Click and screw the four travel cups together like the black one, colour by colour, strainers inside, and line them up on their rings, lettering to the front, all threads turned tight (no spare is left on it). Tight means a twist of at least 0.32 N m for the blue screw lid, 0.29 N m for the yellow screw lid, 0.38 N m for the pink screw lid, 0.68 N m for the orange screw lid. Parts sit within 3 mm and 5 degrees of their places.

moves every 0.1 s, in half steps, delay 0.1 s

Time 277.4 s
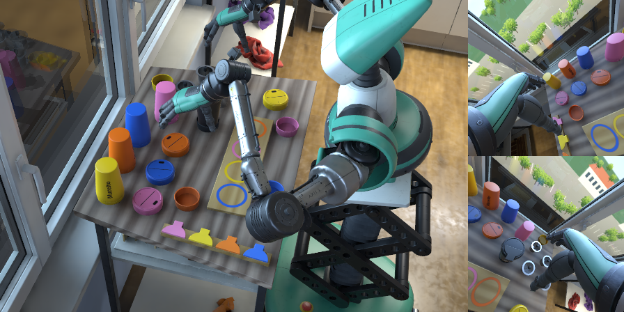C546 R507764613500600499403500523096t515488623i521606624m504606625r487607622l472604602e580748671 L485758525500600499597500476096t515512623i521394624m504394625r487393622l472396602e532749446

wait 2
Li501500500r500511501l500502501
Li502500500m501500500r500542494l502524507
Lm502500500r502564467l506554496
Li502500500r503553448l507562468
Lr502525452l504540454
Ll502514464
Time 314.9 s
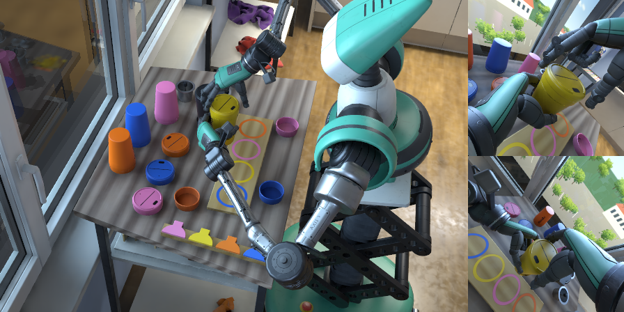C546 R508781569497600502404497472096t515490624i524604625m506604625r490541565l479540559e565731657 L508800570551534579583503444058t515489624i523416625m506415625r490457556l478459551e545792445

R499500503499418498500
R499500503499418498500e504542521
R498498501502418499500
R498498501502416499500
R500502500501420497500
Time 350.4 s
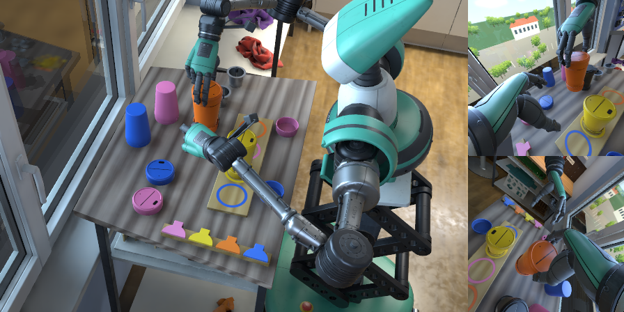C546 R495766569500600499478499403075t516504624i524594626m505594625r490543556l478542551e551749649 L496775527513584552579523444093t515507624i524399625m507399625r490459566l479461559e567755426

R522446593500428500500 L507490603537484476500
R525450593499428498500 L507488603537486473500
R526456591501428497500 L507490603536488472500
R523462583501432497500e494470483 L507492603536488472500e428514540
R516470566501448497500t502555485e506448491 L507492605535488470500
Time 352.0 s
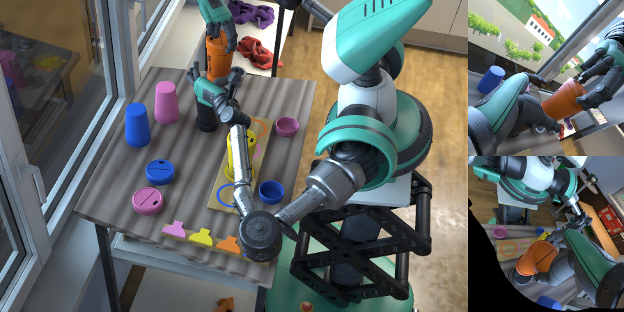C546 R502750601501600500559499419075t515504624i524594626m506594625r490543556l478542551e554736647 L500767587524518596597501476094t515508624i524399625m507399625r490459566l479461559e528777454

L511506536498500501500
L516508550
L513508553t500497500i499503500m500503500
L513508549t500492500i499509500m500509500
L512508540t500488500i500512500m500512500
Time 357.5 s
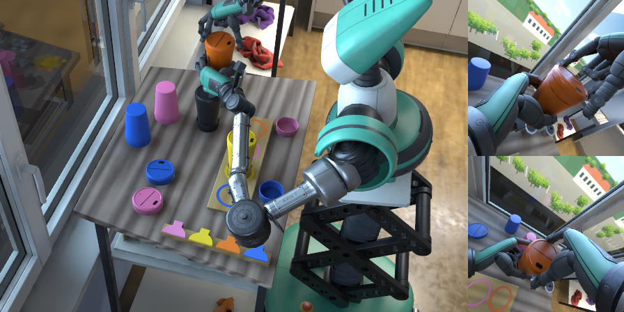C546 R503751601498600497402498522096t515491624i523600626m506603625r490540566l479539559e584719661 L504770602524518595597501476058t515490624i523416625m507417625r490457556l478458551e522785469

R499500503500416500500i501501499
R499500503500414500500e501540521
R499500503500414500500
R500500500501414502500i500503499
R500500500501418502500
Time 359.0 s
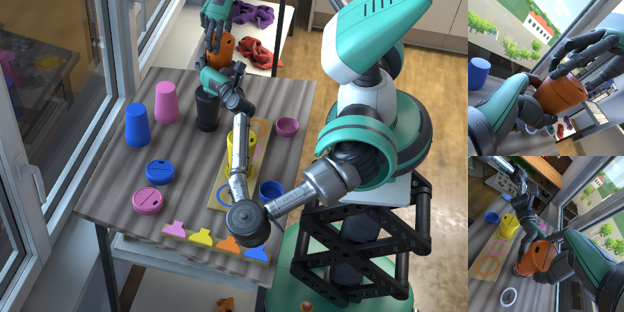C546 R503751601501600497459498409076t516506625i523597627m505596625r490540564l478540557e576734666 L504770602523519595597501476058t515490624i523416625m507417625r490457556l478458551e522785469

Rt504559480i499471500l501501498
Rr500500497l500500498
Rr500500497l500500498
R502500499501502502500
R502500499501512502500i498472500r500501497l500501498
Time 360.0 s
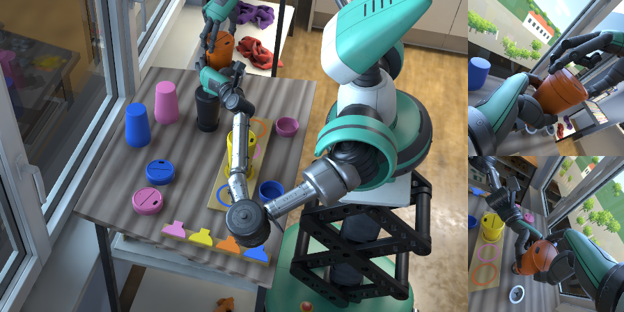C546 R503751601500600498426499433075t515506625i524596626m506596625r490541557l478541552e582733668 L504770602524519595597501476058t516490624i523416625m507417625r490457556l478458551e521785469

R501498494500596500500t505557482i498474500m500464493r500502499e519454485
R499500496500596500500
R499500496501596502500t505556483i498475501m499465493
R499500496503596501500e479438449
R498500497502596499500t505555484i498476501m499466494
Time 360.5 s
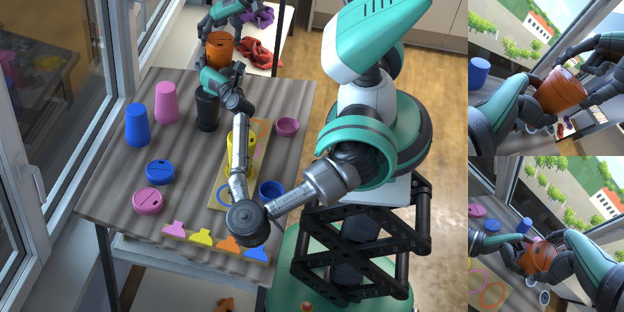C546 R503751600498600499401498511075t515506625i524596626m506596625r490543556l478542551e585722663 L504770602524519595597501476058t516490624i523416625m507417625r490457556l478458551e521785469

R498498497500594500500e451458439
R498498497501582502500
R497500499503566501500
R498500501502550499500t508556483m499465493
R500500500502542499500t512557482i496476500m498464492e485476459
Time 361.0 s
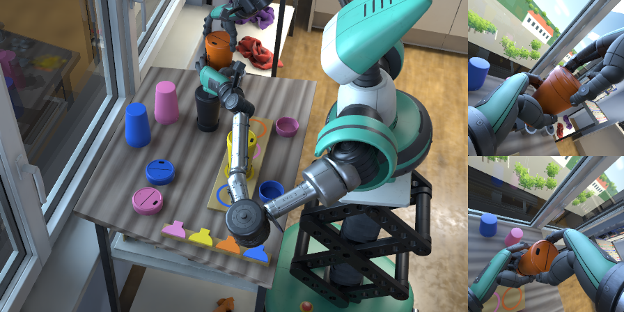C546 R502751600498600501431498573075t508506624i526594627m508597625r490543556l478542551e576711649 L504770602525519595597501475058t515489624i523416625m507417625r490457556l478458551e521785469

R500500500500538500500t516558482m498463492
R500498500500534500500
R500498500500526500500t520557482
R501500502502520499500t521556483i494478500m497464493
R501500502502518499500t522555484i494479500m496465493
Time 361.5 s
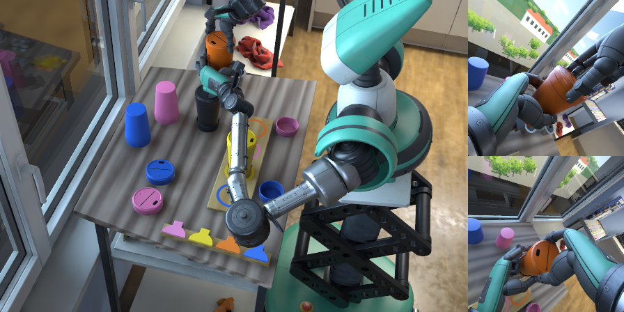C546 R502751600498600501451498587074t506506624i526593627m509596625r490543556l478542551e572707642 L504770602526519595596501473057t515489624i524416625m507417625r490457556l478458551e521784469

R501498502500518500500t522554484
R501498502500518500500i494480501m497466494
R501500502500518500500t521554485m497467494
R499500503500518500500 Lt506446481m498529490
R498500501500518500500t522554484i494479500
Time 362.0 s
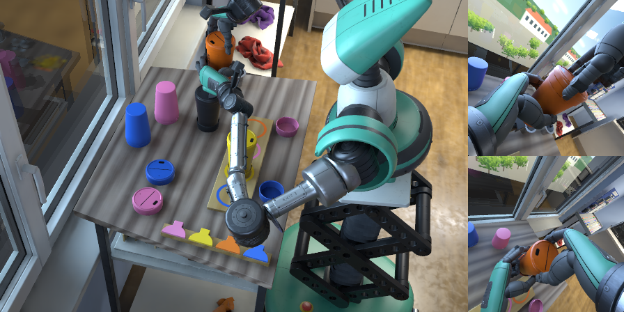C546 R502751600499600501459498591075t510505624i526594627m507596625r490543556l478542551e571707640 L504770602527519594596501472057t515489624i524416626m507417626r490457556l478458551e521784468

R501500502502518499500t521555483e495492482 Lt506447481i498529494m499528490
R501500502502520499500 Lt506448482
R501498502500520500500
R499498503500520500500 Li497528494
R499500503501520502500t519555484i494479501 Lt506449483m498527491
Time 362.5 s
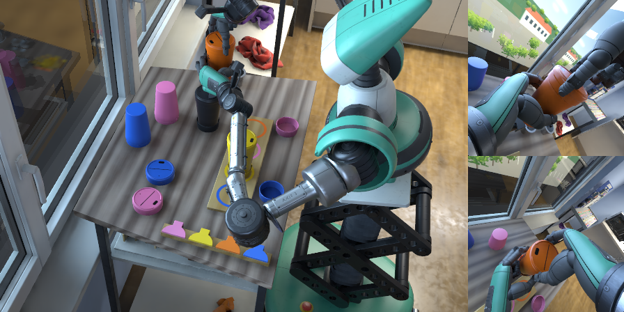C546 R502751600499600502468498595075t513505624i525594626m506595625r490543556l478542551e570706637 L504770602527519594596501472057t515490624i525417626m507418626r490457556l478458551e521783468

R499500503501520502500 L501498497501490502500
R502498499500496500500t519554485i494480501m498469495 L500498500500500500500t505450484i497526495m498526491
hold
R501500502
L502500499
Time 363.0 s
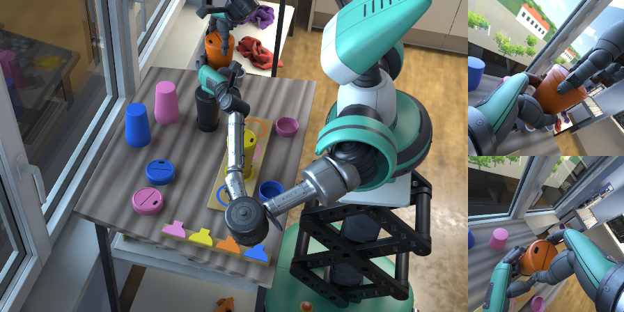C546 R502751600499600502465498594075t518505625i523595626m504595625r490543556l478542551e570706638 L504770602531519593595501468057t516490624i524417626m507418626r490456556l478458551e520781468

hold
R500500500500508500500t513559480i496475500m500466493
Rt512561479i496474500 Lt504452485i498525495m499524491
R501498502500502500500t512561478m500465493 Lt502472495i499514498m499514496
R500498500500492500500m500466493 L499498498t500497500i500501500m500501500r500500499
R500498500501482502500 Lt500501500i500499500m500499500r500500501
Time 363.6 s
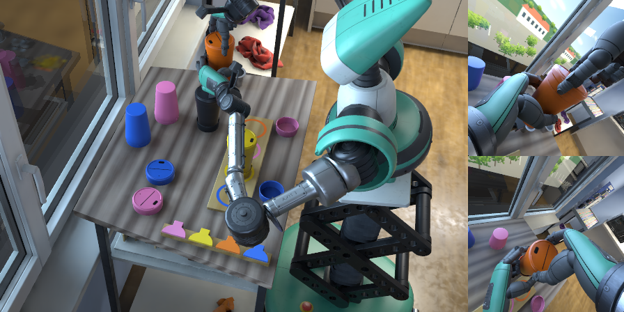C546 R502751600500600501463499593074t519505624i522595626m504595625r490543556l478542551e570707639 L504770602530519593595501469058t516490624i524417626m507418626r490456556l478458551e521782468

R503500501501480502500t508560479 L501498497t500501500i500498500m500498500r500500501
R503500501498484501500t499559480 Lt500501500i500498500m500498500r500500499
R500498500498492501500t493558481i501473500m504469494 Lt500501500i500498500m500497500r500500499
Rt490558481 Lt500507499i500492500m500493499r500502502l500501501
Lt499510500i500485499m500489499r500502504l501502505
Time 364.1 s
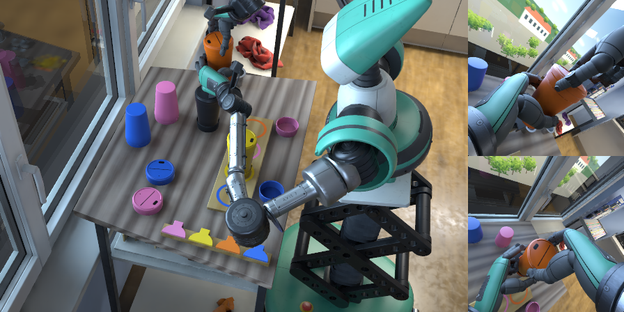C546 R502751600499600501450499587072t531507624i518596626m501592625r490543556l478542551e572708642 L504770602528519594596501471065t516494624i524413626m507415626r490456557l478458551e521783468

Rt490559480i502473500m504468493 L499498491t499512500i500482499m500485499r500503508l500502504
L493494471t499509500i500490499r499501507l501502504
R503500498500494500500t494558481i501473501m504466493 L485490448i500497500m500495500r499500507l500501504
R511502498500482500500t496557482i500474501m503466493 L478484426t500501500i500503501r500500503l500501504
R517506496500466500500t498554483i499476501m503466493e525506531 L475480414i500504501l500500503e538444418
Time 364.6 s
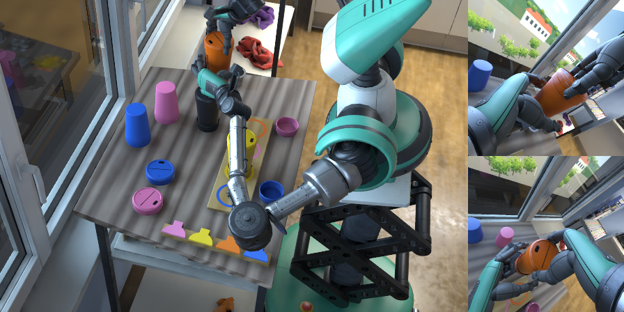C546 R502752600499600501449499586074t518506625i522596626m504595625r490543556l478542551e572708642 L502769596527519594596501472094t515507624i524396625m507399625r490459565l479461556e523781462

R524510496500448500500t500552485i498477501m502466494e536516548 L472478406e547430415
R529514498499434498500t503550486i498478501m501466494e543528563 L475480414l501500501
R532518498499426498500e545542569 L479484430
R531518496497424499500t505549487i497479501m500467494e546548568 L486488457
R531520496497424499500t506549487e546556563 L494496480
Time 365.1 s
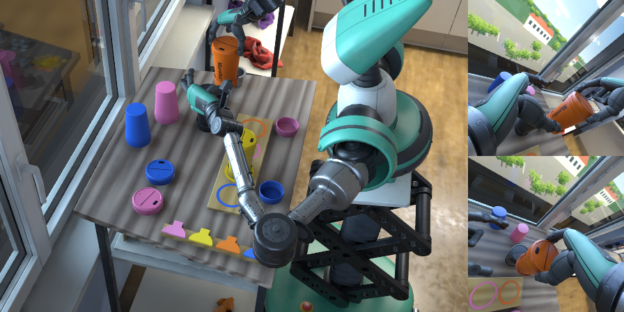C546 R508755599499600501415499552075t512506624i525596626m506597625r490543556l478542551e581713655 L496764574527519594596501472092t515507624i524400626m507400626r490459567l479461559e535765443

R533518495497424499500e546558556 L499498496
R533524495500424500500t506550487e543562551
R533530495498424501500e540562543
R533538495497424499500t505552486m500467494
R533544495497424499500
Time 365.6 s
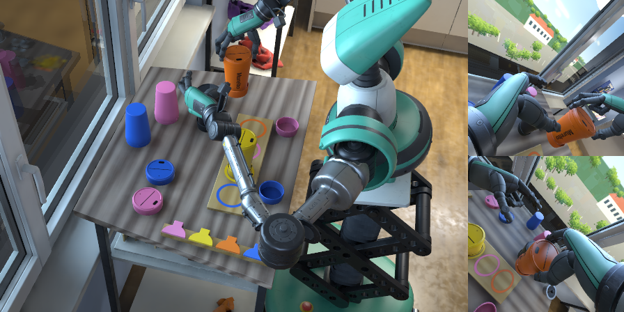C546 R517761598499600500401499486075t514506624i524596626m506596625r490543556l478542551e592729670 L495763572528519594596501472092t515507624i524400626m507400626r490459567l479461559e537763441

R531552496499424498500
R531554496498424501500
R530554495498424501500
R530552495498426501500
R530548495498428501500t506551486i496478501e497520502
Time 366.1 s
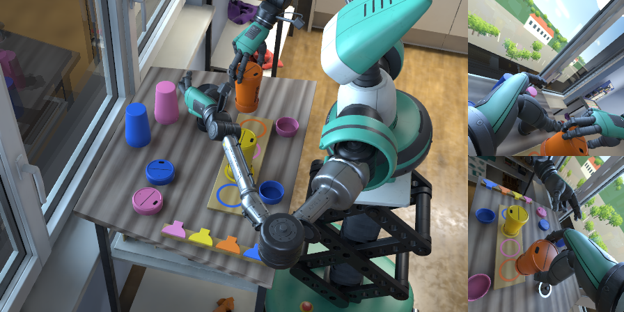C546 R525775597500600498432498427075t514506624i524596626m506596625r490543556l478542551e598743676 L495764572528519594596501472092t515507624i524400626m507400626r490459567l479461559e537763441

R527542497498438501500
R518530498500454500500
R511518498500472500500t504552485m500467494
R506506498500488500500
hold
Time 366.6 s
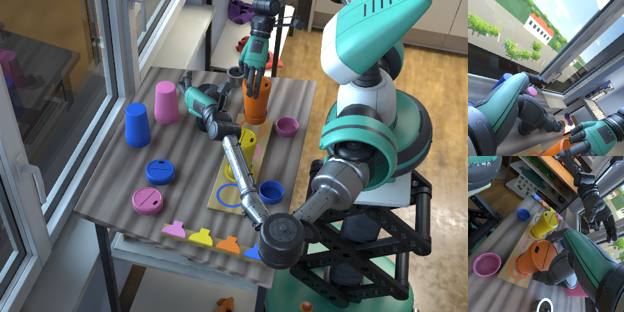C546 R530785596500600497474498404075t517506625i523596626m506596625r490543556l478542551e596747676 L495764572528519594596501472092t515507624i524400626m507400626r490459567l479461559e537763441

hold
Rt502553485
R498506501
R499522503499502503500
R499538503499502506500
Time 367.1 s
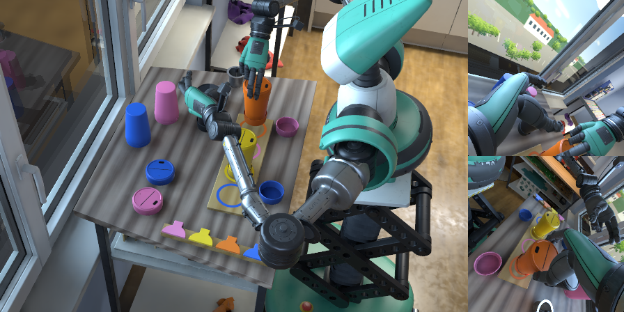C546 R531786596500600497475497403075t517506625i523596626m505596625r490543556l478542551e596747676 L495764572528519594596501472092t515507624i524400626m507400626r490459567l479461559e537763441

R501544502
R501538502
R500526500501500502500
R502514499
R502506499
